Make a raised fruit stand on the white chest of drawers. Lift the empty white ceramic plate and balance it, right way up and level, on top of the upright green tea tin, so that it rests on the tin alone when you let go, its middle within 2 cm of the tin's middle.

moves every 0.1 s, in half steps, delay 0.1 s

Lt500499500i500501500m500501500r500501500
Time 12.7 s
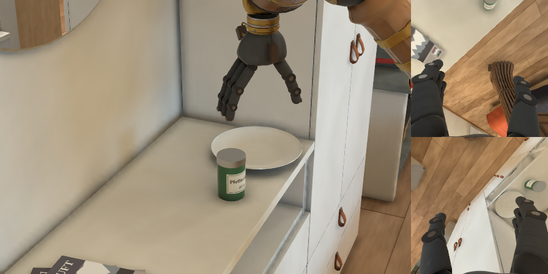C528 R602618628500600500406500466126t500425645i523574647m500574647r477574647e658588570 L524641551500600500594500534126t500576645i523426647m500426647r477426647e545558471

L502504504502498497500t500491500i500509500m500509500r500509500
L507514510504496491500t500488500i500512500m500512500r500512500
R500500500 L511526521509490482500t500489500i500511500m500511500r500511500
R500498500 L513534533513486473500t500492500i500511500m500511500r500511500
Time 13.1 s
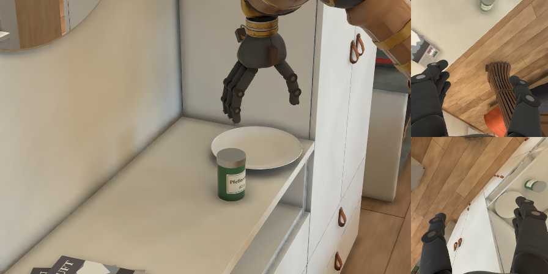C528 R602618628500600500406500466126t500425645i523574647m500574647r477574647e658590571 L525644553507600504592492538109t500565645i523438647m500438647r477438647e543560472

L514542541518482466500t500493500i500511500m500511500r500511500
L516548545521478463500t500494500i500511500m500511500r500511500
L516552548526474459500t500494500i500511500m500511500r500511500
L517558551530472455500t500493499i500511500m500511500r500511500
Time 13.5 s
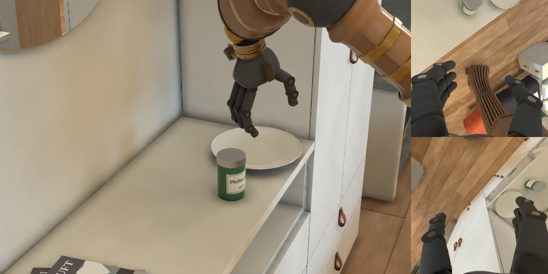C528 R602618629500600500406500466126t500425645i523574647m500574647r477574647e658590571 L529654563532592522579461548089t500558646i523451647m500451647r477451647e534569474

L515562549535470454500t500492499i500511500m500511500r500511500
Re501490496 L515564547540468458500t500491500i500512500m500512500r500512500
L515562537542466462500t500490500i500512500m500512500r500512500
L515558527544466468500t500489500i500512500m500512500r500512500
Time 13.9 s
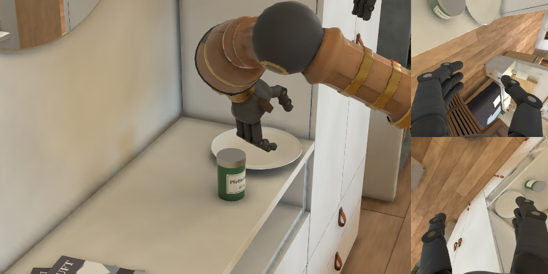C528 R602618629500600500406500466126t500425645i523574647m500574647r477574647e658588570 L533668574550568554549427547066t500549645i523465647m500465647r477465647e523587470

L517550518544466476500t500490500i500511500m500511500r500511500
L516542512537466481500t500490500i500506500m500506500r500506500
L514534508531466486500t500488500i500504500m500504500r500504500
L514530505526466489500t500488500
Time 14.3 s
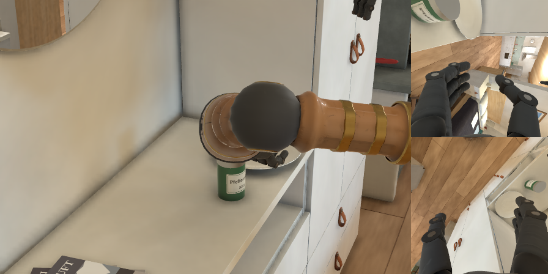C528 R602618628500600500406500466126t500425645i523574647m500574647r477574647e658588570 L536677578541542581526409534045t500537645i523475647m500475647r477475647e518612455

L515522507523468493500t500495500e507614442
Re500500500 L514518505518468493500t500492498i500505499m500505499r500505499e514604453
L512518504513468493500t500497499i500501499m500501499r500501499e521610456
L513516503512468491500t500489498i500504499m500504499r500504499e534624458
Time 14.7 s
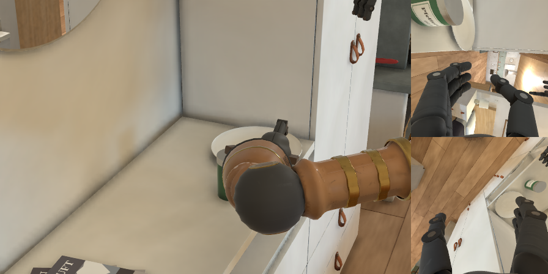C528 R602618628500600500406500466126t500425645i523574647m500574647r477574647e658589571 L538681579521528594513404526033t500528645i523478646m500478646r477478646e520636444

L514514505510466490500t500498500i500498500m500498500r500498500e547636465
Re501494498 L514512508507466490500t500496499i500501500m500501500r500501500e560644478
L513512513504466488500t500502501i500498501m500498501r500498501
L513510515501466486500
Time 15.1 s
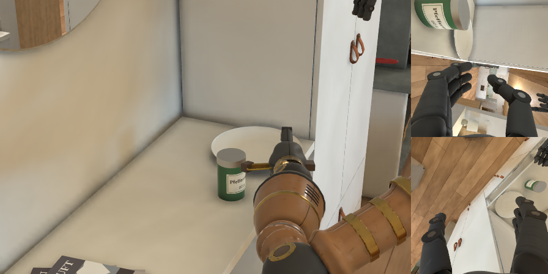C528 R602618628500600500406500466126t500425645i523574647m500574647r477574647e658588570 L540684581499522598499402522029t500524644i523478646m500478646r477478646e533667439

L511512519499466484500i500498500m500498500r500498500
L512512524496470482500
L514514528493472480500
L513518533491472478500
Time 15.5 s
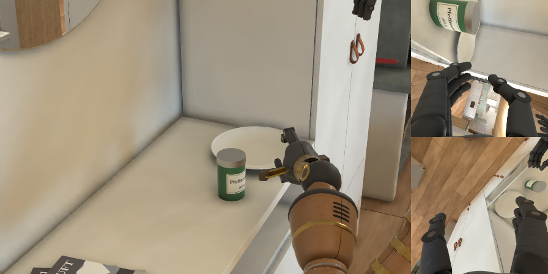C528 R602618628500600500406500466126t500425645i523574647m500574647r477574647e658589570 L542687586479526594481404522032t500526645i523476646m500476646r477476646e554695448

L513524543487476480500
L514526551485478481500
L516530558482480481500
L515538572475482481500
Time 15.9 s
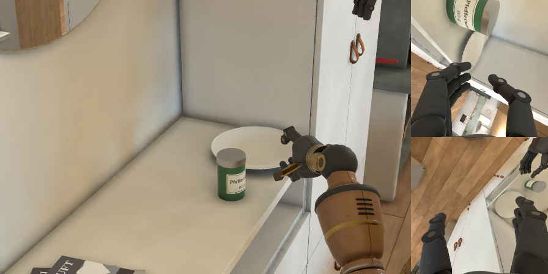C528 R602618628500600500406500466126t500425645i523574647m500574647r477574647e658589571 L545694597469540586463411527032t500526645i523476646m500476646r477476646e578710472

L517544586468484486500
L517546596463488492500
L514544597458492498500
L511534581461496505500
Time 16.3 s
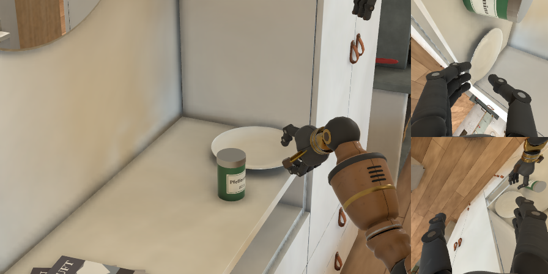C528 R602618629500600500406500466126t500425645i523574647m500574647r477574647e658589571 L548704616465563569454424546032t500526645i523476646m500476646r477476646e595707505

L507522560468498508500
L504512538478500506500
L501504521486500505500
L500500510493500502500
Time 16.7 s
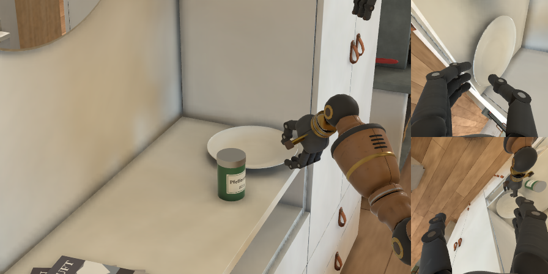C528 R602618629500600500406500466126t500425645i523574647m500574647r477574647e658589570 L549708626461573557458431559032t500526645i523476646m500476646r477476646e598700519

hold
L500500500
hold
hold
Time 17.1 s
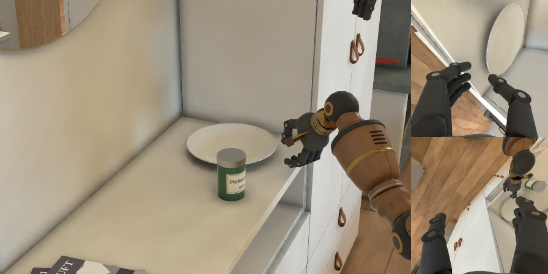C528 R602618629500600500406500466126t500425645i523574647m500574647r477574647e658589570 L549708627461573556458432560032t500526645i523476646m500476646r477476646e598699520

hold
L487500510499496502500t500501500i500499500m500499500r500499500
L472504524499490502500t500499500
L459514537500482500500t500494499i500502500m500502500r500502500
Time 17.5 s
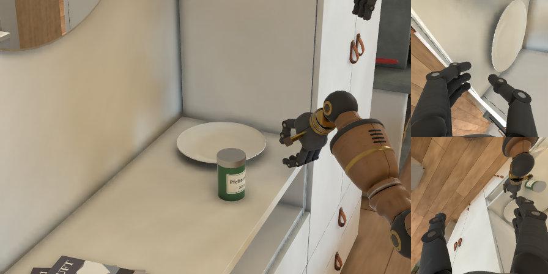C528 R602618628500600500406500466126t500425645i523574647m500574647r477574647e658589570 L546708629459573554456432559033t500526645i523475646m500475646r477475646e596698522

L450526545500478500500t500497500i500503500m500503500r500503500
L449532547502478501500t500495500i500505500m500505500r500505500
L452534543502478501500t500496500i500504500m500504500r500504500
L455532539500482500500t500495500i500504500m500504500r500504500
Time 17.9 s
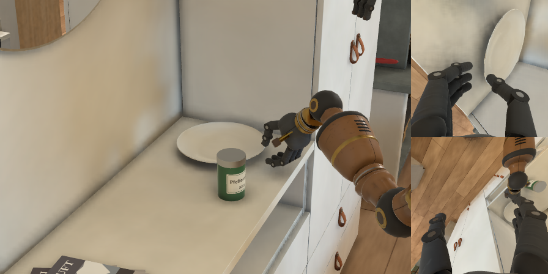C528 R602618629500600500406500466126t500425645i523574647m500574647r477574647e658589571 L535715639450573547447432551024t500521645i523480646m500480646r477480646e590689531

L460528535500488500500t500495500i500504500m500504500r500504500
L465522529i500504500m500504500r500504500
L472514524502498501500t500497499i500501500m500501500r500501500
L478506519t500489495i500506498m500506498r500506498
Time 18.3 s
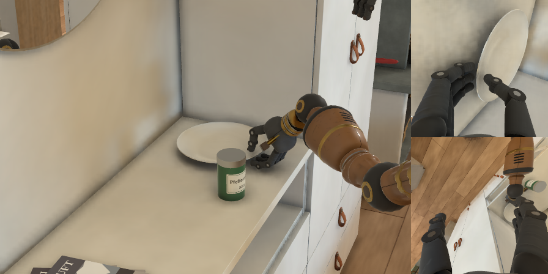C528 R602618629500600500406500466126t500425645i523574647m500574647r477574647e658589571 L527721646447573544444432547015t500516645i523484646m500484646r477484646e585680538

L485502513t500498499i500501500m500501500r500501500
L490502507t500492497i500504499m500504499r500504499
Lt500488495i500507498m500507498r500506498
hold
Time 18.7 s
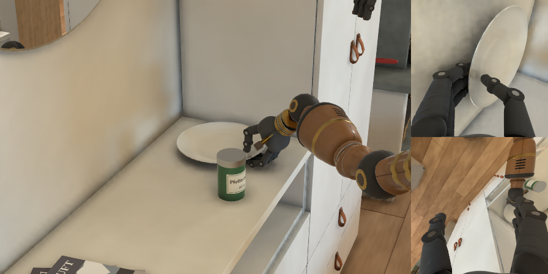C528 R602618629500600500406500466126t500425645i523574647m500574647r477574647e658589571 L525721647447573544444432547003t500508641i523487645m500488645r477488645e583677541

Lt500509504i500498501m500498501r500498501
Lt500506503i500499501m500499501r500498501
Lt500494498i500505499m500505499r500504499
Lt500480490i500512496m500512496r500511496
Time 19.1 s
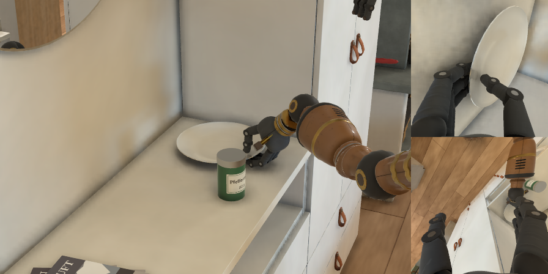C528 R602618629500600500406500466126t500425645i523574647m500574647r477574647e658589571 L525721647447573544445431547004t500510643i523487646m500488646r477488646e583677540

L502498501t500478487i500513494m500513494r500513495
Li500513494m500513494r500512495
Lt500481489r500512495
L501496498r500512495
hold
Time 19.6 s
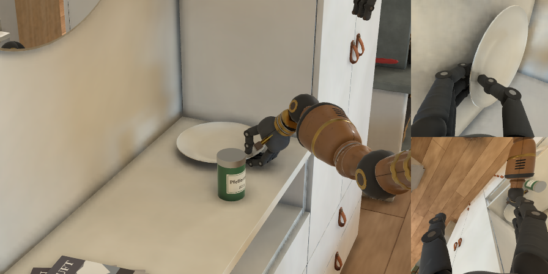C528 R602618629500600500406500466126t500425645i523574647m500574647r477574647e658589571 L525721648447573544445431547000t500505641i523489645m500490645r477490645e583677541

hold
L501496498505500506500
L501492498510500513500
L502488497515500519500
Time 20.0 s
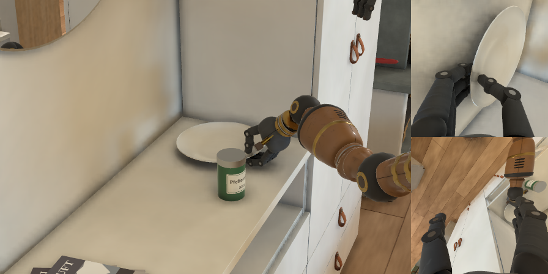C528 R602618629500600500406500466126t500425645i523574647m500574647r477574647e658589571 L525721648444569546448427545000t500505641i523489645m500490645r477490645e585680539

L502482497522500524500
L502480497524500528500
L504474498525500529500
L504470498525500529500
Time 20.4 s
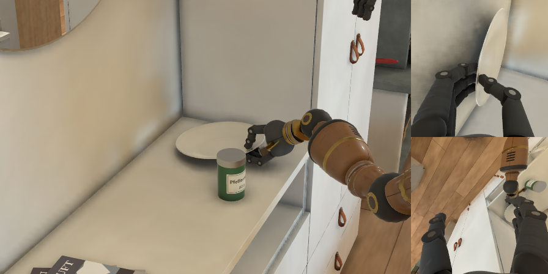C528 R602618629500600500406500466126t500425645i523574647m500574647r477574647e658589571 L525716648433548556463412531000t500506642i523490645m500490645r477490645e590688533

L502466497524500531500
L502460497524500531500
L504454498525500529500t500478486i500512496m500511496r500510496
L501442498525500529500
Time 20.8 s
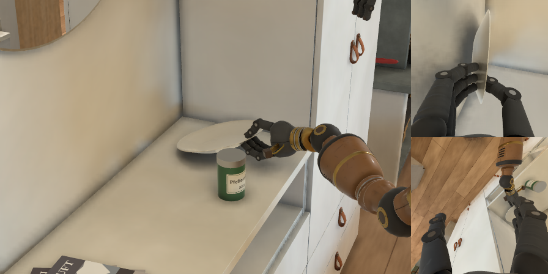C528 R602618629500600500406500466126t500425645i523574647m500574647r477574647e658589571 L525708647425523562483403515001t500509644i523490645m500490645r477491645e594692529

L501432498524500531500t500476484i500511496
L501418498519500525500
L502410491513500515500
L501432456508502509500
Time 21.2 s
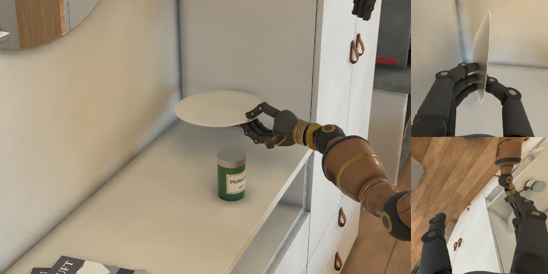C528 R602618629500600500406500466126t500425645i523574647m500574647r477574647e658589571 L525691647423503564498400502001t500508644i523490645m500490645r477490645e595693528

L505468418504506505500
L505488398502508504500
L505490395503508502500
L505496398503508502500
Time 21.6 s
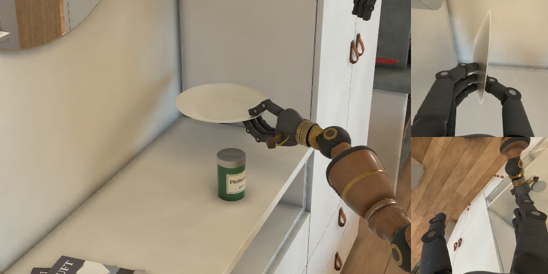C528 R602618628500600500406500466126t500425645i523574647m500574647r477574647e658589571 L527688628427502568499400501001t500508644i523490645m500490645r477490645e597705509

L505496401502508504500
L504498400502508504500
L505498398503508502500
L504500402503506502500
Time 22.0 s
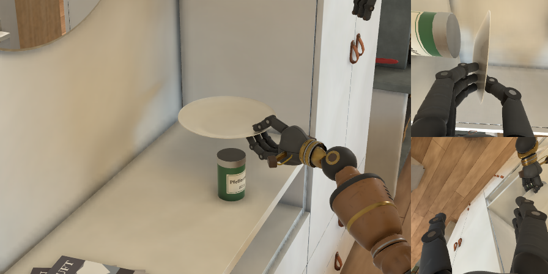C528 R602618629500600500406500466126t500425645i523574647m500574647r477574647e658589571 L528688606432502573499400502001t500508644i523490645m500490645r477490645e595712486

L504500410503506502500t500475483i500510496m500510496
L504502422503506502500
L503500437502504504500
L500500454502502504500
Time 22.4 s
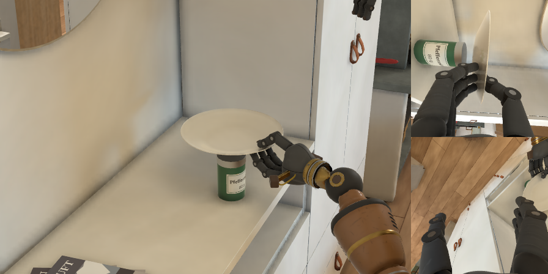C528 R602618629500600500406500466126t500425645i523574647m500574647r477574647e658589571 L529689589435501576500400502001t500508644i523490645m500490645r477490645e589712466

L500498470503502502500
L502498484
hold
hold
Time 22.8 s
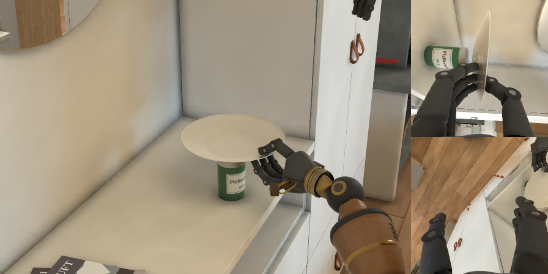C528 R602618629500600500406500466126t500425645i523574647m500574647r477574647e658588570 L529689585436501577500400501001t500508644i523490645m500490645r477490645e587712460

hold
L500496500503500502500
hold
L500498500t500475482m500510497r500510497
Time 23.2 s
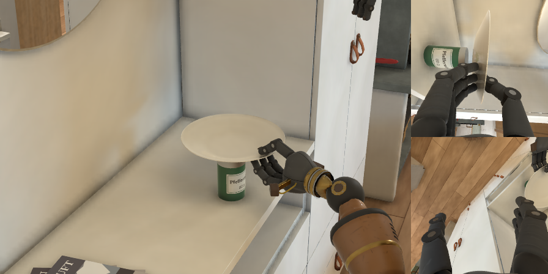C528 R602618629500600500406500466126t500425645i523574647m500574647r477574647e658588570 L529689585436501577500400501001t500508644i523490645m500490645r477490645e587712460

L499506502503500502500
L498512503
L498516503
L498514503
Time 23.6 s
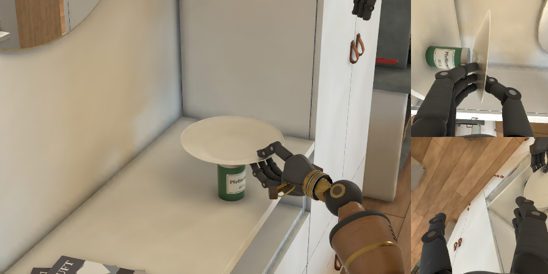C528 R602618629500600500406500466126t500425645i523574647m500574647r477574647e659588570 L528692586436500577500400500001t500508643i523490645m500490645r477490645e587712461

L499512502
L500508500
L501506498
hold
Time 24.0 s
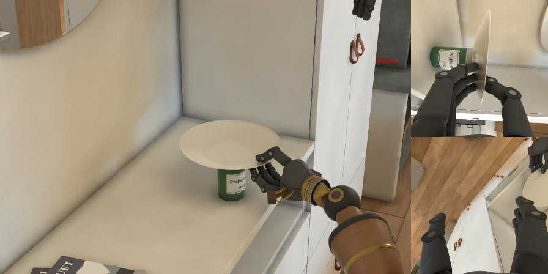C528 R602618629500600500406500466126t500425645i523574647m500574647r477574647e658588570 L528695586436500577500400500001t500508643i523490645m500490645r477490645e588712461

L501498498
L501498498
hold
Lt500474482i500510497
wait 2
L501496498
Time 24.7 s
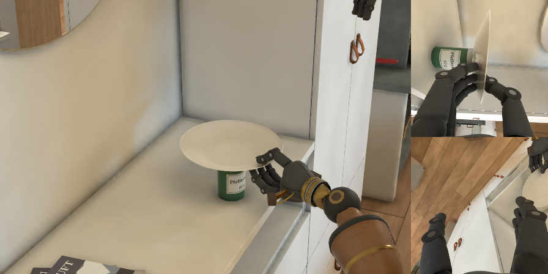C528 R602618629500600500406500466126t500425645i523574647m500574647r477574647e658588570 L528696586436500577500400500000t500508643i523490645m500490645r477490645e588712460

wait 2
L503496500500500500500t500486492i500505499m500505499r500505499
L503498500500500497500t500501500i500501500m500501500r500501500
Lt500501500i500499500m500499500r500499500
L501498498t500502499i500497500m500497500r500497500
L500498500t500502499i500495500m500495500r500495500
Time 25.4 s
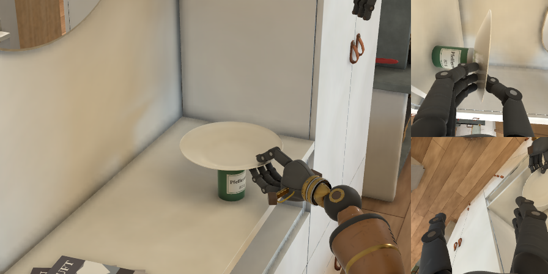C528 R602618628500600500406500466126t500425645i523574647m500574647r477574647e658588570 L528695586436501577499400501005t500511644i523489645m500489645r477489645e588712461

Lt500509500i500491501m500491501r500491501
Lt500517501i500487501m500487501r500487501
L502498497t500514501i500490501
L509496489
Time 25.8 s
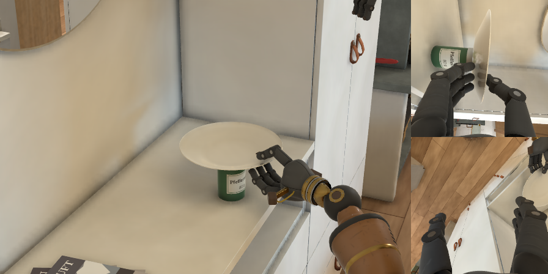C528 R602618629500600500406500466126t500425645i523574647m500574647r477574647e658588570 L528695586436501577499400500026t500522644i523478646m500478646r477479646e588712461

L516494482i500497500
L525492471
L533492460
L539492452
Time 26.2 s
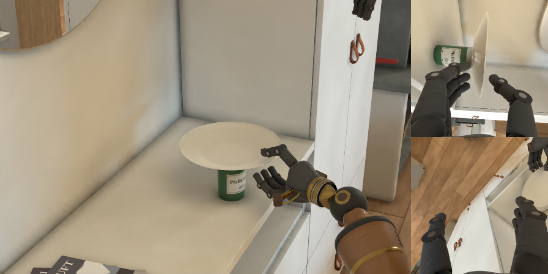C528 R602618629500600500406500466126t500425645i523574647m500574647r477574647e658588570 L532694581436501577499400501036t500528645i523474647m500474646r477475646e592712454

L545494448
L543494450
L538494454
L530496465
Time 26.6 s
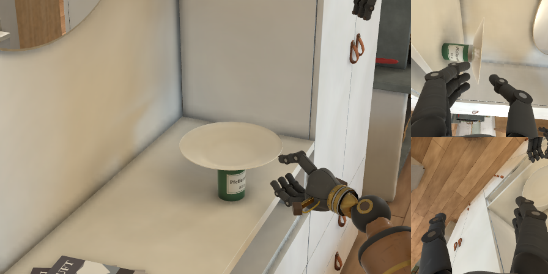C528 R602618628500600500406500466126t500425645i523574647m500574647r477574647e658588570 L541693571436501577499400501036t500528645i523474646m500474646r477475646e602710444

L520498477
L509498489
L502500497
L500500500
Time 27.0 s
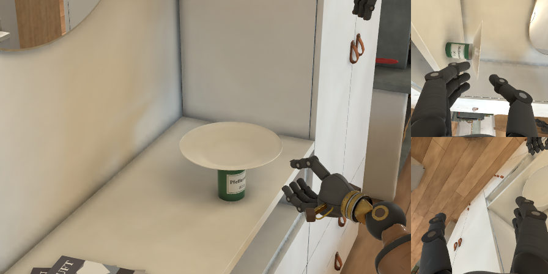C528 R602618628500600500406500466126t500425645i523574647m500574647r477574647e658589570 L545692566436501577499400501036t500528645i523474646m500474646r477475646e606709441

hold
hold
hold
hold
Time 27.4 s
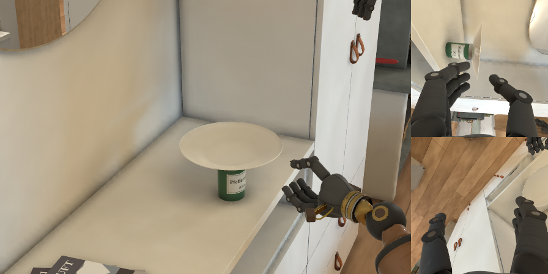C528 R602618628500600500406500466126t500425645i523574647m500574647r477574647e658589570 L545692566436501577499400500036t500528645i523474646m500474646r477475646e606709441

hold
hold
hold
hold
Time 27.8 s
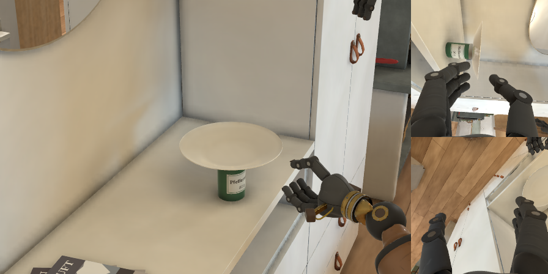C528 R602618629500600500406500466126t500425645i523574647m500574647r477574647e658589570 L545692566436501577499400500036t500528645i523474646m500474646r477475646e606709441

done
